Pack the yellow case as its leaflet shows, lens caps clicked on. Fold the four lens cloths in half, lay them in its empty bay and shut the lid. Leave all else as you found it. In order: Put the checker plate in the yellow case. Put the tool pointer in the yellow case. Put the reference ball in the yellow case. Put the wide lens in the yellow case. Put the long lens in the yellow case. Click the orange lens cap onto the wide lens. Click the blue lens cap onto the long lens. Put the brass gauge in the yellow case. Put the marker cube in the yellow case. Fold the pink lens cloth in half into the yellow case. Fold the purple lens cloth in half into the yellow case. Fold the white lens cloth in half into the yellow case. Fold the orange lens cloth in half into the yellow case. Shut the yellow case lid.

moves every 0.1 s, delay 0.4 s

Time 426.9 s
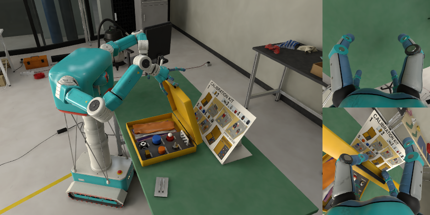C534 R511647528574562527535500406046t500468621i575500621m500527621r425500622e424656479 L463695646498599488416492446119t500566623i566500623m500434623r434500623e450650724

Rt500476505i515500491m500527506r486500492
Rt500467504i515500491m500537505r481500488
Rt500468502i512500492m500531502
Rt500474498i507500495m500518499
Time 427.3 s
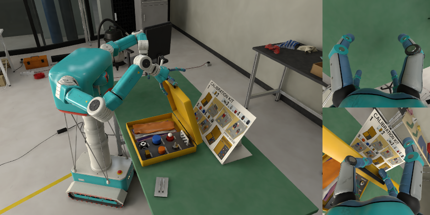C534 R511647528573562527535500406024t500479619i575500621m500517618r425500622e425656479 L463695646498599488416492446119t500566623i566500623m500434623r434500623e450650724

R500501501t500482497i506500496r496500497
Rt500495499m500506499
Rt500504501
Rt500507502m500505500
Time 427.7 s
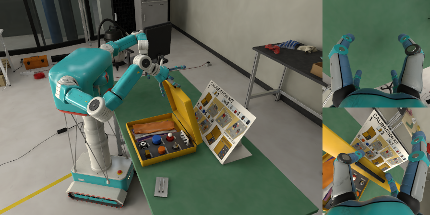C534 R511646528574562527535500406072t500458624i589500614m500543624r410500613e424655479 L463695646498599488416492446119t500566623i566500623m500434623r434500623e450650724

Rt500506501
hold
Rt500504500
Rt500504500m500495500
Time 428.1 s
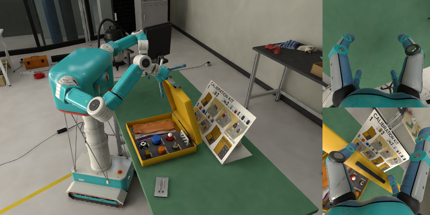C534 R511646528574562527535499406101t500439622i596500609m500553623r404500609e424655479 L463695646498599488416492446119t500566623i566500623m500434623r434500623e450650724

Rt500507501i497500503m500488501r502500502
Rt500510500i495500504m500483500r505500504
Ri495500504m500487500r507500506
Rt500502500i495500504m500497500
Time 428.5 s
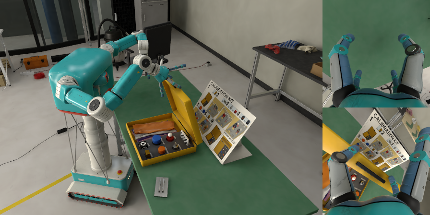C534 R511646528574562527535500406098t500444623i596500609m500556623r404500609e424655479 L463695646498599488416492446119t500566623i566500623m500434623r434500623e450650724

R498499500t500497500i495500504m500504500r504500503
R495498498i495500503r502500501
R493498497t500496500i499500500m500506500r498500499
R491499497t500496500i506500496m500506500r494500495
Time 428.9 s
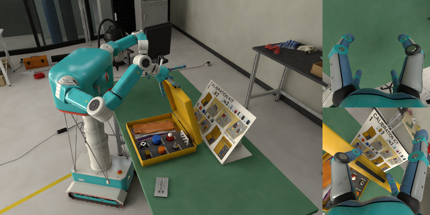C534 R511646528574562527535500406078t500453623i591500613m500544623r409500613e424655479 L463695646498599488416492446119t500566623i566500623m500434623r434500623e450650724

R491501498t500496500i509500493m500506500r492500494
R492501498r494500495
R495500498i504500496
hold
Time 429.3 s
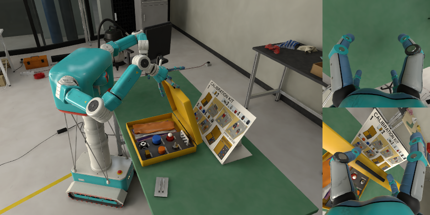C534 R509646527573562527535500406087t500449623i587500615m500549623r411500614e423656478 L463695646498599488416492446119t500566623i566500623m500434623r434500623e450650724

hold
Ri501500500
R499499500i500500501
R496499499i500500501
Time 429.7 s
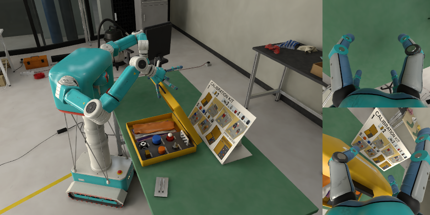C534 R507647526573562527535500406095t500446623i595500609m500554623r403500608e421657476 L463695646498599488416492446119t500566623i566500623m500434623r434500623e450650724

R493501498
R490502497501500499500
R487504495501500498500i501500499r501500501e487505488
R484506494501500497500e483506485
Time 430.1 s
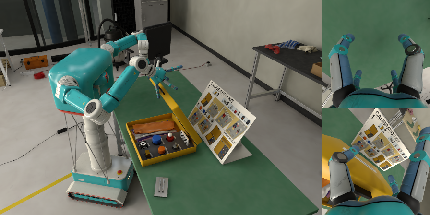C534 R507647526573562527535500406095t500445623i597500608m500554623r403500608e421657476 L463695646498599488416492446119t500566623i566500623m500434623r434500623e450650724

R481508493501500497500
R478510492502500497500r501500500
R477511491502500496500r500500499
R476513492501500496500r501500500
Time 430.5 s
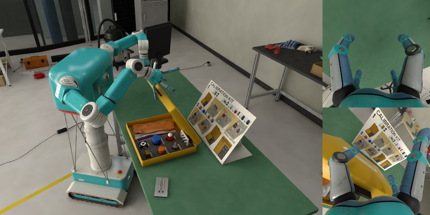C534 R502649525575561527535500406095t500445623i595500610m500554623r403500608e418658473 L463695646498599488416492446119t500566623i566500623m500434623r434500623e450650724

R477514492501499496500r502500501
R478515492502499496500r502500502
R478517492502500497500
R479517492501500497500
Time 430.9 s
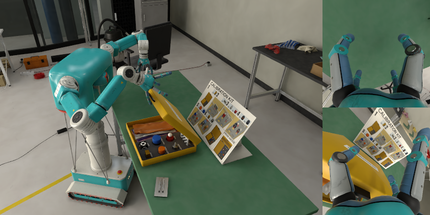C534 R493654521578556529534500406095t500445623i595500610m500554623r404500608e408663465 L463695646498599488416492446119t500566623i566500623m500434623r434500623e450650724

R480517493501500496500r501500501
R481518493502500496500
R481520493502500496500r501500502
R482520494501500496500
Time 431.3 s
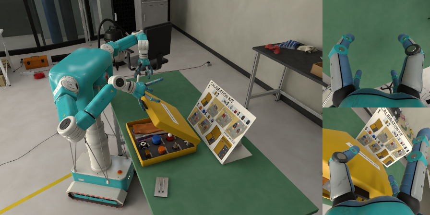C534 R484661518581551530535500406095t500445623i595500610m500554623r404500608e395668459 L463695646498599488416492446119t500566623i566500623m500434623r434500623e450650724

R483521494501500496500
R484522494502500496500r501500501
R485522495502500496500
R486521496501500497500
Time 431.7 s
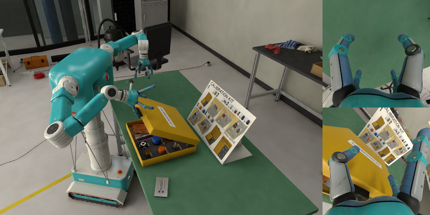C534 R476670515584545531535500406095t500445623i595500610m500554623r404500608e381673456 L463695646498599488416492446119t500566623i566500623m500434623r434500623e450650724

R487519496501500497500
R489518496501500497500
R491517497501500497500
R493514498501500498500
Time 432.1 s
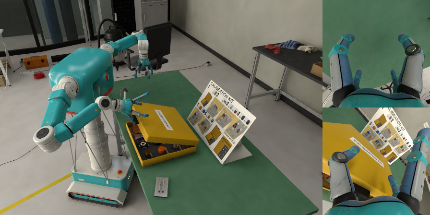C534 R469680512586539532535500406095t500445623i595500610m500554623r404500609e368678455 L463695646498599488416492446119t500566623i566500623m500434623r434500623e450650724

R494512498501500498500r501500501
R495509498
R496507499500500499500r501500501e493503502
R498504500500500499500r501500500e495502501
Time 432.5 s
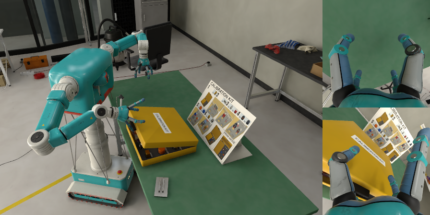C534 R465688511588535533535500406095t500445623i595500610m500554623r403500608e359684456 L463695646498599488416492446119t500566623i566500623m500434623r434500623e450650724

R499504500r501500500
Rr502500502
R499499500r501500501
Rr501500501
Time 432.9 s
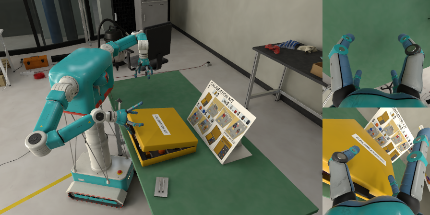C534 R463692510588533533535500406095t500445623i595500610m500554623r402500607e354688458 L463695646498599488416492446119t500566623i566500623m500434623r434500623e450650724

R500498500500500499500r505500505
hold
Rr504500504
hold
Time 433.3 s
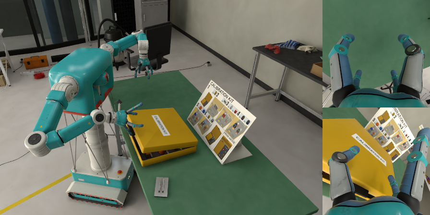C534 R463693510588533533535500406095t500445623i595500610m500554623r401500605e353688458 L463695646498599488416492446119t500566623i566500623m500434623r434500623e450650724

R501500500
R500503500
R499505500r504500503
R499506500501500498500
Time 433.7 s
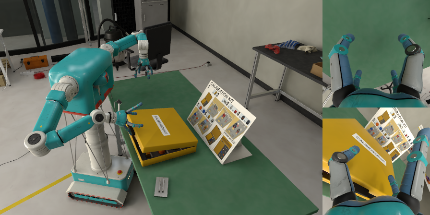C534 R463693510589533533535500406095t500445623i595500610m500554623r402500607e353688458 L463695646498599488416492446119t500566623i566500623m500434623r434500623e450650724

R498507500
R497508499501500498500r504500503
R497508499r502500502
R497508499500500498500
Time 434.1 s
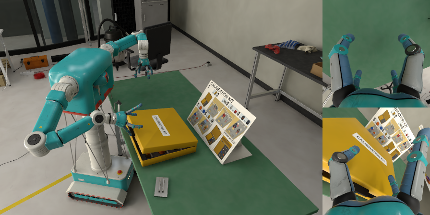C534 R462694510589532533535500406095t500445623i595500610m500554623r403500608e352689459 L463695646498599488416492446119t500566623i566500623m500434623r434500623e450650724

R498507500500500498500
R498506500r503500503
R498505500501500499500r504500504
R498505500501500499500
